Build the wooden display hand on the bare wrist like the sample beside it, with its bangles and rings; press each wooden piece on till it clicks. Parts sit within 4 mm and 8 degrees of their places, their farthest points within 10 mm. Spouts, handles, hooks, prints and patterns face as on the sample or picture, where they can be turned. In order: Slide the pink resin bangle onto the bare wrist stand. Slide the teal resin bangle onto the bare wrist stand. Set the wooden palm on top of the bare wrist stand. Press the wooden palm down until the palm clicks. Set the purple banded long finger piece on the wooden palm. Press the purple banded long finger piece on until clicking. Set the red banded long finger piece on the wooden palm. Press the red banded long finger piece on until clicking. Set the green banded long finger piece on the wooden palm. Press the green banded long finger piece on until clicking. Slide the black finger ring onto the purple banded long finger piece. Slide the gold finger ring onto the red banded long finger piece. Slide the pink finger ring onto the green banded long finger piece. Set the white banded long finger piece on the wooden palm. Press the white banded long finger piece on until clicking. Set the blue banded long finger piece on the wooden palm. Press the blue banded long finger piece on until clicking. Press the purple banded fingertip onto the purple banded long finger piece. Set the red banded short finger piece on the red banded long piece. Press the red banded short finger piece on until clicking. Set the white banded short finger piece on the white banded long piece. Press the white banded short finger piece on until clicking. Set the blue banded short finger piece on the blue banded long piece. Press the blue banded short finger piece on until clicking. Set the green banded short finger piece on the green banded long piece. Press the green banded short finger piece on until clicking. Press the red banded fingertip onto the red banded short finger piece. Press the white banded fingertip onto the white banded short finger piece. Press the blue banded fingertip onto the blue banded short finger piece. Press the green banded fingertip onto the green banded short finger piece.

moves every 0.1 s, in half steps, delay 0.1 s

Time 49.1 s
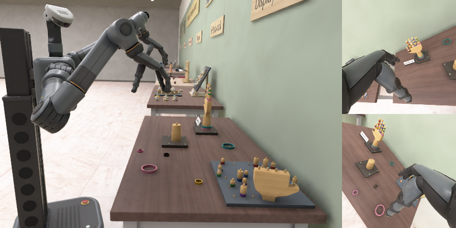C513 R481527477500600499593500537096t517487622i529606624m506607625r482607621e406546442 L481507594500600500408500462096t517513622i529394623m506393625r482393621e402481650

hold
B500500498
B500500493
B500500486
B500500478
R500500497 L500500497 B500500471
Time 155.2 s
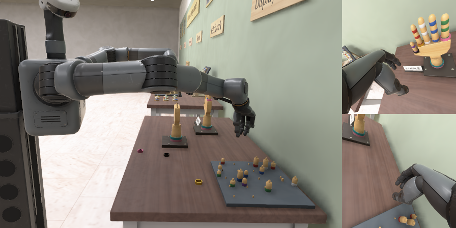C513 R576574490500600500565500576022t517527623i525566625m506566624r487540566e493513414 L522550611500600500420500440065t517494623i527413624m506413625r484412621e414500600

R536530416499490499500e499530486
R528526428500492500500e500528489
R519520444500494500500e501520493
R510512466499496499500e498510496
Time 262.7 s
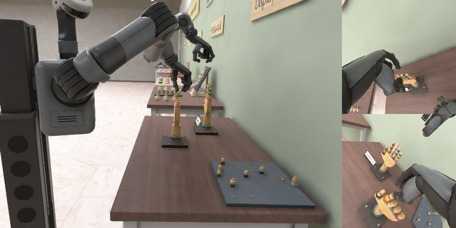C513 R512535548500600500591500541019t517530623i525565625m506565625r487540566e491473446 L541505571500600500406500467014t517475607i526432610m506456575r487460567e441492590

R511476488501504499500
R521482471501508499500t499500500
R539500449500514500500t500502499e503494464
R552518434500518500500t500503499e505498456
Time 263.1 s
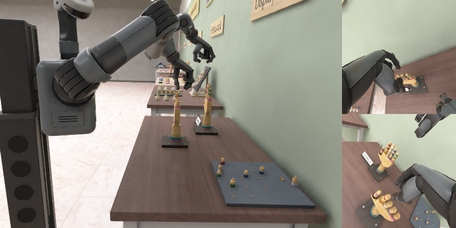C513 R516532543500600500593500537023t517526624i525565625m506565625r487540566e492472441 L541505571500600500406500467014t517475607i526432610m506456575r487460567e441492590

R560526425500522500500 L501502499
R562530421499526501500t500501500 L501500499
R560532422500526500500
R559534424499528499500e507510463
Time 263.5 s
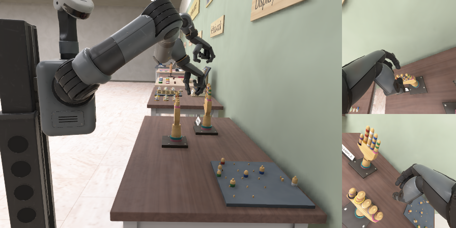C513 R529538527500600500598500520020t517528624i525565625m506565625r487540566e494474430 L541506570500600500406500467014t517475607i526432610m506456575r487460567e441492590

R559536424499530499500e504508466
R560536425500530500500e507514469 L499500501
R559536424499530501500e507516471
R559536424500530500500e507516474
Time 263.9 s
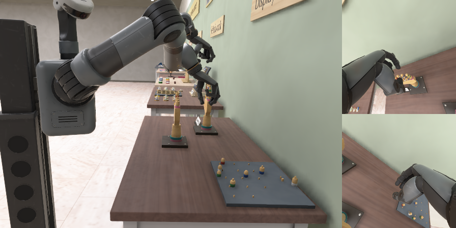C513 R543546510500600500600500497020t517528624i525565625m506565625r487540566e496477422 L541505571500600500406500467014t517475607i526432610m506456575r487460567e441492590

R559536424499532499500e507518477
R559538424499532499500e508520480
R559538424500532500500e508520483
R559538424500532500500e508520485
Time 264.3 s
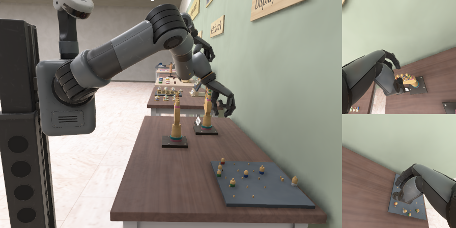C513 R556554493500600500596500474020t517528624i525565625m506565625r487540566e497481417 L541506571500600500406500467014t517475607i526432610m506456575r487460567e441492590

R559536424500532500500e509522490
R558536425499532499500e510522493
R558538425499532499500e511524497
R559538427500530500500
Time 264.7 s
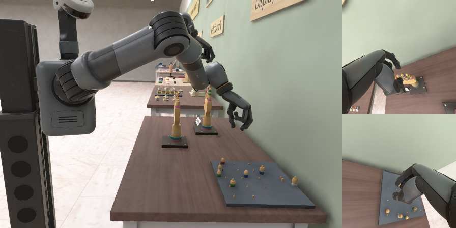C513 R569562477500600500587500451020t517528624i525565625m506565625r487540566e499486415 L541505571500600500406500467014t517475607i526432610m506456575r487460567e441492590

R558538425500530500500
R559538424499530499500
R559538424499528499500e515534508
R560538425500526500500e515534514
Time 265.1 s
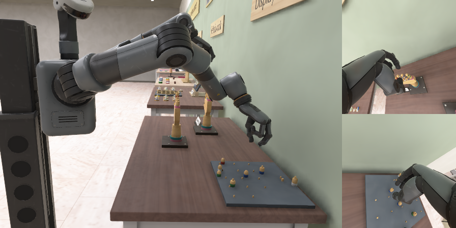C513 R583571460500600500573500432020t517528624i525565625m506565625r487540566e503494416 L541505571500600500406500467014t517475607i526432610m506456575r487460567e441492590

R560538425500526500500e516542518
R558536428499524499500e516548521
R556534432500522497500e514550523
R547528443500518497500
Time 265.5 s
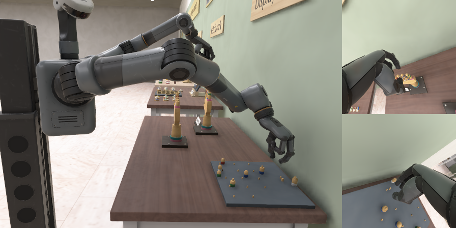C513 R596579444499600500559500419020t517528624i525565625m506565625r487540566e506504420 L541506571500600500406500467014t517475607i526432610m506456575r487460567e441492590

R535522456499512499500
R521512474499506499500
R509504490
hold
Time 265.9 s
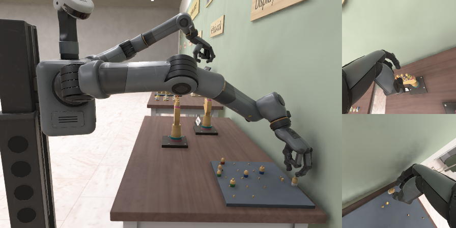C513 R603584436499600500552500415020t517528624i525565625m506565625r487540566e507511424 L541506571500600500406500467014t517475607i526432610m506456575r487460567e441492590

hold
hold
R501508501
R501518501501500499500
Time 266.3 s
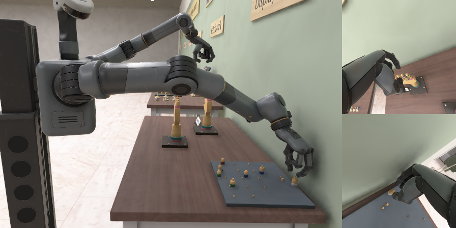C513 R603584436500600499552500415020t517528624i525565625m506565625r487540566e507511424 L541505571500600500406500467014t517475607i526432610m506456575r487460567e441492590

R501524501
R501526501t500503500i500497500m500496500
R501528501t500505500i499494500m500494500
R500526500t500505500m500494500
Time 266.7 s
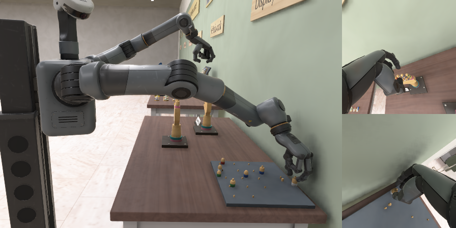C513 R603589436500600500552500415018t517530624i525564625m506564625r487540566e508515425 L541505571500600500406500467014t517475607i526432610m506456575r487460567e441492590

R500516500t500505500i499494500m500494500
R500510500t499500500i500499500m500494500
Rm500494499
Rt500502499i500497499m500498499
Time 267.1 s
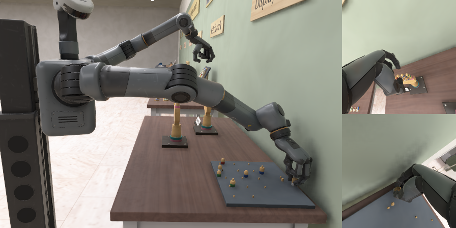C513 R603592436501600500552500415010t517532624i525560625m506557626r487540566e508517426 L541505571500600500406500467014t517475607i526432610m506456575r487460567e441492590

Rt501507498i500495498m500498498
Rt501512497i499493498m500497498r500500497
Rt501512497m500496498
R499502501r500500497
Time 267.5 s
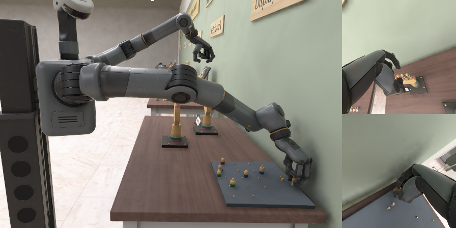C513 R603592436501600500552500415008t517533624i525558625m506556624r487540565e508517426 L541505571500600500406500467014t517475607i526432610m506456575r487460567e441492590

R497498500r500500497
R497490500r500500497
R496472504
R491454510500496500500r500500497e497456489
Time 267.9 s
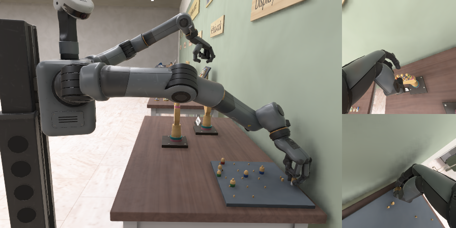C513 R603591437500600500552500415007t516533624i525559625m506556625r487540561e508514424 L541506571500600500406500467014t517475607i526432610m506456575r487460567e441492590

R474440528500494500500e491436481
R457436544500492500500e486432471
R447440558500490503500t502510497r500501498
R443444565500488503500
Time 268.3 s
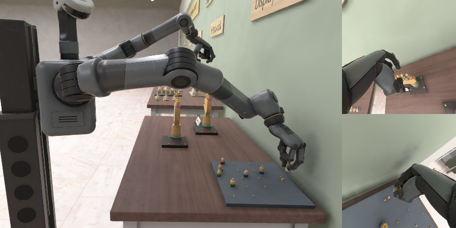C513 R596578444501600500557499418007t516533624i525559625m506556625r487540559e505501419 L541505571500600500406500467014t517475607i526432610m506456575r487460567e441492590

R439450569500488500500
R437454569500488500500r500501499
R437456572500488503500e485458502
R437458572500488503500e485460508
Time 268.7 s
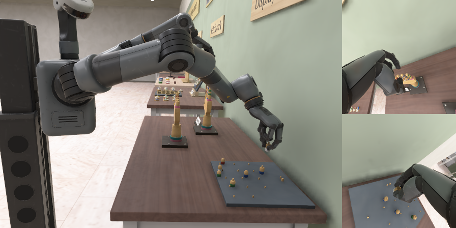C513 R583567459501600500564499423007t517533624i525559625m506556625r487542557e502491417 L541506571500600500406500467014t517475607i526432610m506456575r487460567e441492590

R435460574501486501500e488466508
R437462572501486501500e489470509
R435464571499486501500e489474515
R435464574499486501500e490476520
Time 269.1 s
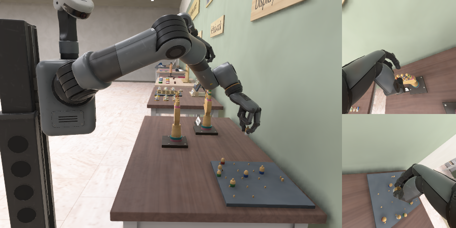C513 R569558474501600500572500430007t517533624i525559625m506556625r487542557e499484420 L541505571500600500406500467014t517475607i526432610m506456575r487460567e441492590

R435464574501486501500e490474523
R435466574501486501500
R434468572499486501500
R434466572499486501500
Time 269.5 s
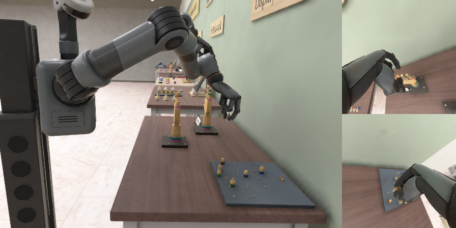C513 R554551490501600500579500438007t517533624i525559625m506556625r487542557e497479425 L541505571500600500406500467014t517475607i526432610m506456575r487460567e441492590

R435468574501486501500
R435468574501486501500e486478539
R435470574500486500500e484478545
R434470575500486500500e485482546
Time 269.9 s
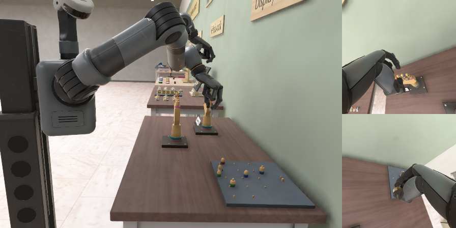C513 R539544506500600500585500447007t517533624i525559625m506556625r487542557e494474434 L541506571500600500406500467014t517475607i526432610m506456575r487460567e441492590

R432472574500486500500e485486549
R432472574501488501500e482488552
R432474574501488501500e480490555
R432476574500488500500
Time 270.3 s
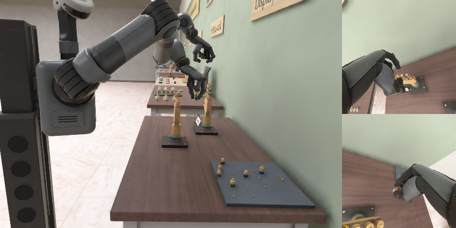C513 R524538523500600500590500456007t517533624i525559625m506556625r487542557e490471445 L541506571500600500406500467014t517475607i526432610m506456575r487460567e441492590

R434480572500490500500
R441488565500492500500
R455502549501494501500
R473514529501496501500
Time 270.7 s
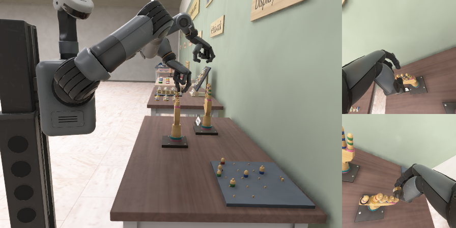C513 R510534538500600500593499463007t517533624i525559625m506556625r487542557e486472457 L541505571500600500406500467014t517475607i526432610m506456575r487460567e441492590

R489512512
L500500497
L500500497
hold
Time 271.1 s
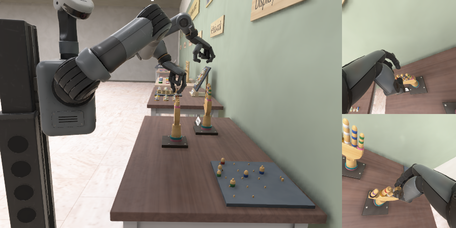C513 R508536540500600500593500464007t517533624i525559625m506556625r487542557e486472458 L541506570500600500406500467014t517475607i526432610m506456575r487460567e441492590

Rt502512497i499492498r500501500 L499500501
R503502497t502514496i499491497m500495498
R504504496
R503506497
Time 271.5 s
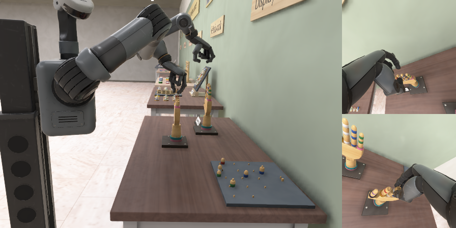C513 R508537540500600500593500464007t517534624i524558625m506556625r486543557e486473458 L541506571500600500406500467014t517475607i526432610m506456575r487460567e441492590

R500508500
R500510500
R500512500
R500500500
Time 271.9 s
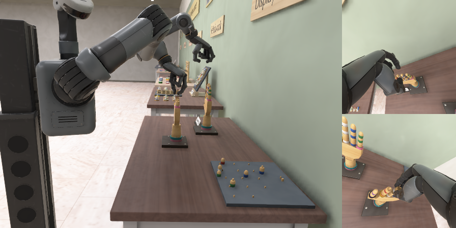C513 R509538540500600501593500464007t516534624i524558625m506556625r486543557e486473458 L541505570500600500406500467014t517475607i526432610m506456575r487460567e441492590

hold
hold
hold
hold
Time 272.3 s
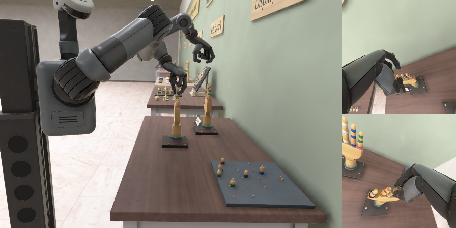C513 R509537540500600500593500464007t516534624i524558625m506556625r486543557e486473458 L541506571500600500406500467014t517475607i526432610m506456575r487460567e441492590

hold
R499494499
R499490499
hold
